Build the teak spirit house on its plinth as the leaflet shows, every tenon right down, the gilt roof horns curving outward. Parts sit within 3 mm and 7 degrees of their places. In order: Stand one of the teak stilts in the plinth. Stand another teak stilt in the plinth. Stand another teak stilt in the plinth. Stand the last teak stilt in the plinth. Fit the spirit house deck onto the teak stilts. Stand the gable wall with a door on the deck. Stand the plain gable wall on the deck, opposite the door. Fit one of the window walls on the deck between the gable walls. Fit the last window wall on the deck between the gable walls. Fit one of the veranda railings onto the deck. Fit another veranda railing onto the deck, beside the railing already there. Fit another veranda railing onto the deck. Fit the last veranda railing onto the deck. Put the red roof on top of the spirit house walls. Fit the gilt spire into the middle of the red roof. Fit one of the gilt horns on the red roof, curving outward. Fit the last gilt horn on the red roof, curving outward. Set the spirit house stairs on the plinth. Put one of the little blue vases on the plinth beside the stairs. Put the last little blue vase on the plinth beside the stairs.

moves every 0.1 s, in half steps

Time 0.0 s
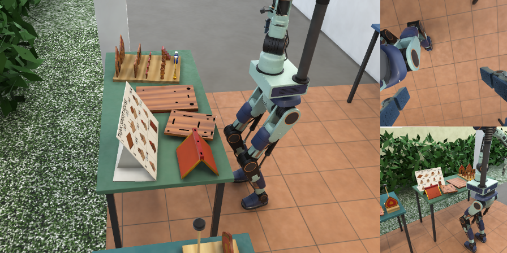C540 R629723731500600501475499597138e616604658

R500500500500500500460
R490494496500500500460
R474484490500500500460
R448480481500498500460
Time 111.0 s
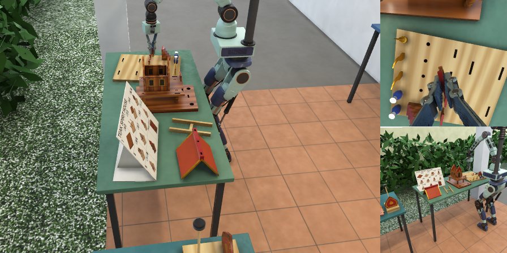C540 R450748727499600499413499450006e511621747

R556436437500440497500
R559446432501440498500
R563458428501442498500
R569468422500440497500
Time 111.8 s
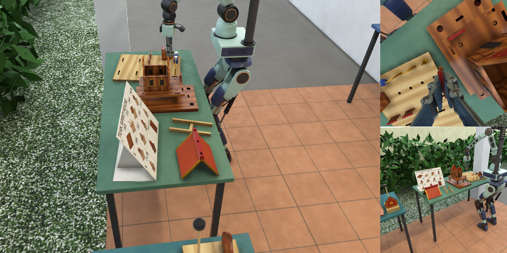C540 R478739695500600500487500401006e528612742

R549572444498450499500
R536588459500460500500
R519578479499476502500
R507556492497490500500
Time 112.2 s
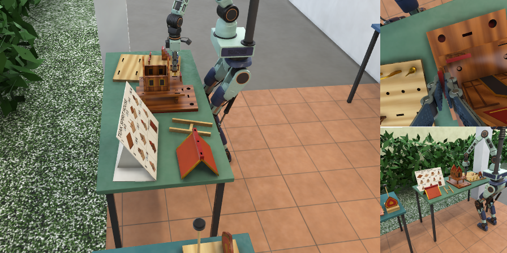C540 R485756687500600500513500401006e519618734

R501526498
hold
R500500500
hold
hold
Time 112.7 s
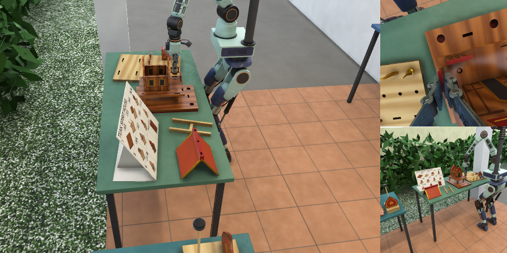C540 R485758687500600499513499401006e517620733

R500504497
R500506494
R498508493
R499508492
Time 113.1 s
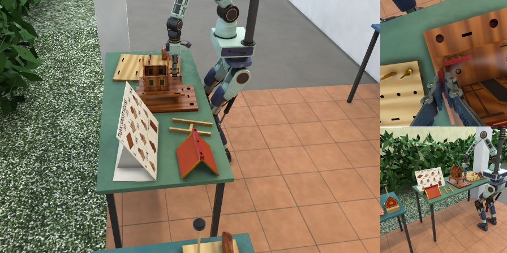C540 R485759686500600500513500401006e516621732

R500510494
R500510497
R500510500
R500512500
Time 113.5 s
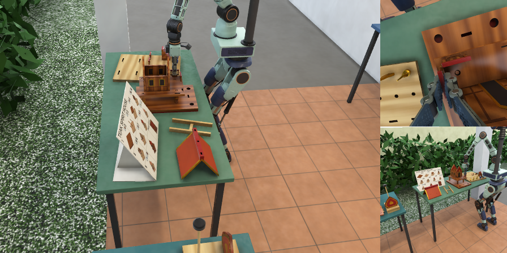C540 R485761685500600500513500401006e515622731

R500512500
R499510502
R499510502
R500510500
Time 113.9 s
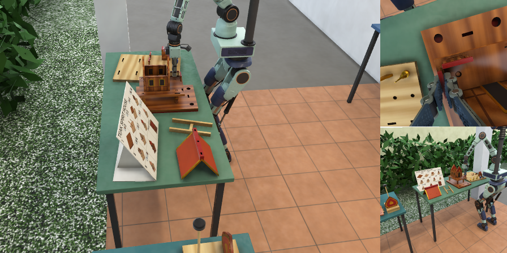C540 R485764685500600499513499401006e513623730

hold
hold
R500500500
hold
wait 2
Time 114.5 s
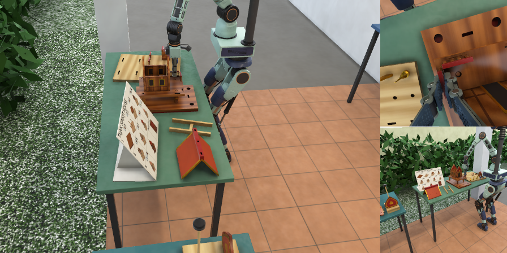C540 R485764685500600499513499401006e513623730

R498500499500500500520
hold
hold
hold
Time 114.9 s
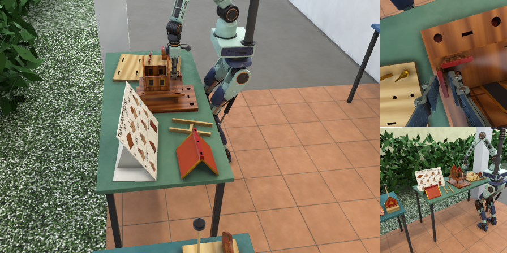C540 R485764685500600499513500401026e513623730

hold
R502494501
R502480501
R500454500
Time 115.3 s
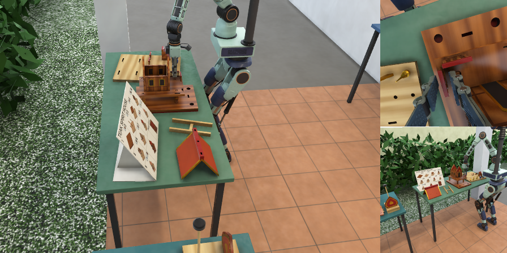C540 R485762685500600499513499401026e514622731

R500426500
R495404509500506500500
R483390525500516500500
R468400552501532498500
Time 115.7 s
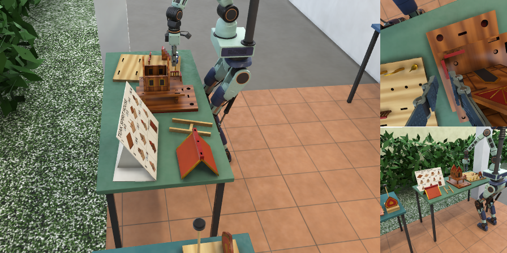C540 R483742688499600499507499400026e525614740

R453432578501550498500
R439468596501560498500
R437494602500562500500
R439514603500564500500
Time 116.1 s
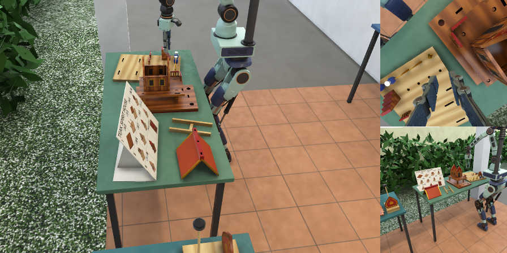C540 R471732707499600499466499406026e530610747

R438526600500562500500
R437538599503564500500
R441546597503564500500
R442554596502564501500
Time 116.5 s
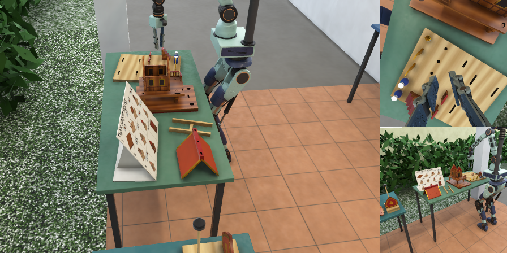C540 R459739726500600500430500428026e522614751

R443558591500562503500
R445566587502562501500e440538508
R449572583502562501500e435544504
R454580574502556501500
